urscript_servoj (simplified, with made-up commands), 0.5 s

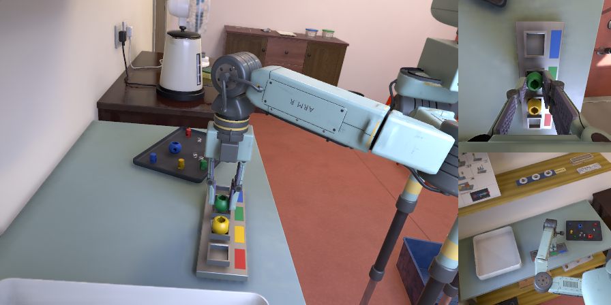R joints -85 98 80 106 80 97 60, 633 247 55, 0 0 -100, -99 -13 0, 28. Torso joints 559. Camera 579 837 440, 8 -90 -44, -98 -14 11
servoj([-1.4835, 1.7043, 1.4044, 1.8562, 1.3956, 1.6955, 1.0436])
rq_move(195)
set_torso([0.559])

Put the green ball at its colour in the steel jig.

servoj([-1.4844, 1.6982, 1.4125, 1.8601, 1.4034, 1.6890, 1.0427])
rq_move(169)
